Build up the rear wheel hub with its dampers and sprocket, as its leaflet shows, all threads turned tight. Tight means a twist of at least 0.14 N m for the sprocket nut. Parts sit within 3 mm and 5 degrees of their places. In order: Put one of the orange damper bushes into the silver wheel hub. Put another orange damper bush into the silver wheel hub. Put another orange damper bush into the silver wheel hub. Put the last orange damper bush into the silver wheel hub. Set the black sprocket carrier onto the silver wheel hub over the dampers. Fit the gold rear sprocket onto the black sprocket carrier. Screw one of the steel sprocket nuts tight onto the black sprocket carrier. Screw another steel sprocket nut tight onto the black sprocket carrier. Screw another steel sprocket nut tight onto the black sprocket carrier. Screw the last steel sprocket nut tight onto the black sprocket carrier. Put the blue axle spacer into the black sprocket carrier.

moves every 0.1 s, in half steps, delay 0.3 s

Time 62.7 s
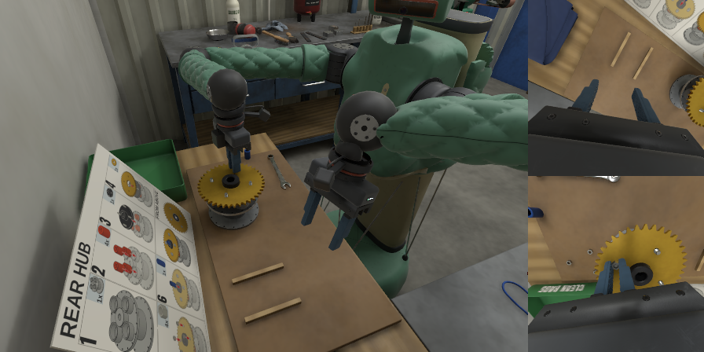C539 R475625412500600500533500406012e435592530 L520610344475595481439500580060e655551322

R500498502500616500500
R500498502500616500500e503480495
R502498502500616500500
R502498502500618500500
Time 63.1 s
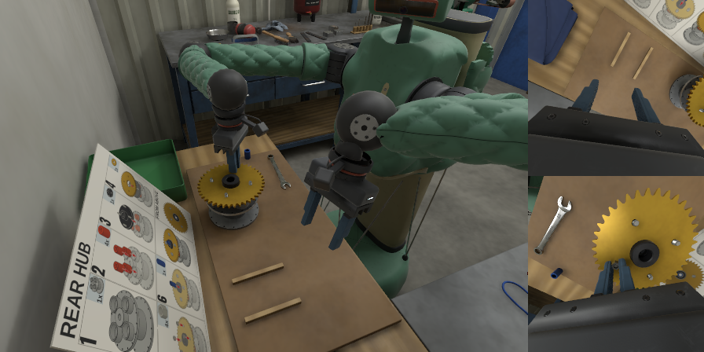C539 R475625412500600500452500412012e435589531 L520610344475595481440500580060e655551322

R500498502500618500500
R500498502500618500500
R500498502500616500500
R500498502500618500500e504480497
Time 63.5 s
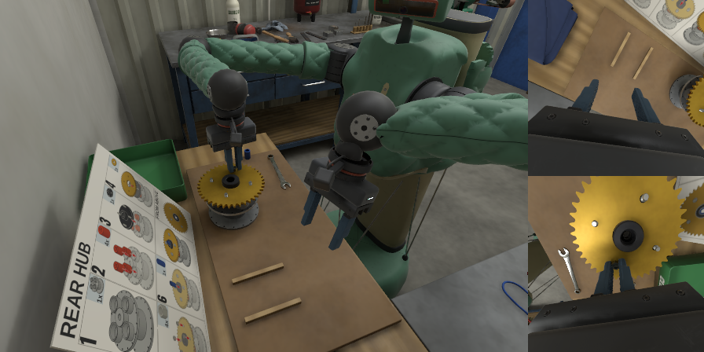C539 R475625412500600500403500476012e436584531 L520610344475595481440500580060e655551322

R500498502500616500500
R500498502500618500500
R501498504500616500500
R501498504500616500500
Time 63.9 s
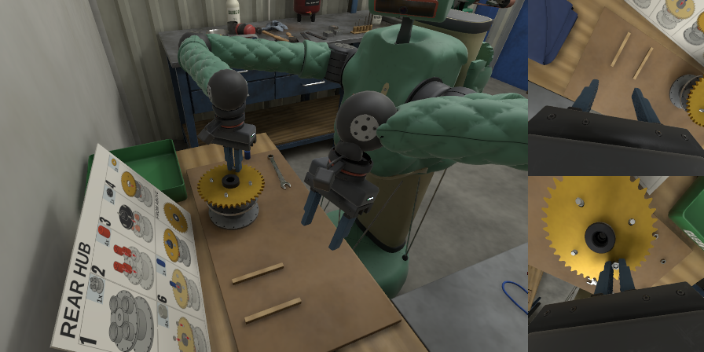C539 R475625412500600500417500555012e436580532 L520610344475595481440500580060e655551322

R501498504500618500500
R501498504500616500500e507474493
R501498504500618500500
R501498504500618500500
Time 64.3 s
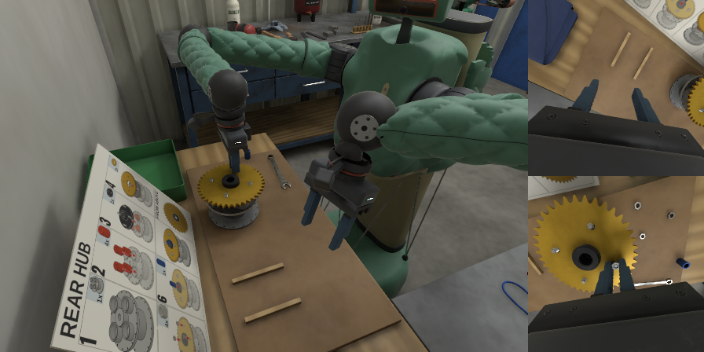C539 R475625412500600500484500599012e437575533 L520610344475595482439500580060e655551322

R501498504500588500500
R501498504500556500511
R501498504500526500500
hold
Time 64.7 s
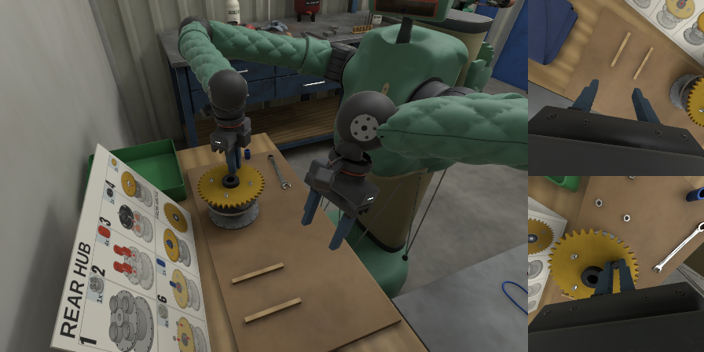C539 R475625412500600500562500579012e438569533 L520610344475595482439500580060e655551322

hold
hold
hold
R502496502500454500500
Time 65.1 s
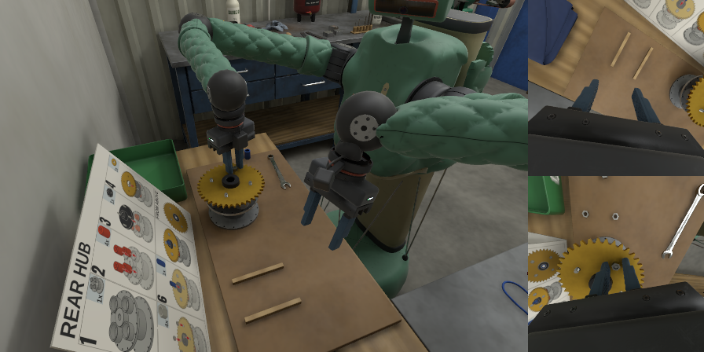C539 R475625413500600500574500567023e439569534 L520610344475595481440500580060e655551322

R500496502500408500500
R500498502500386500500
R501498504500382500500e494530491
R501498504500384500500
R501496504500382500500
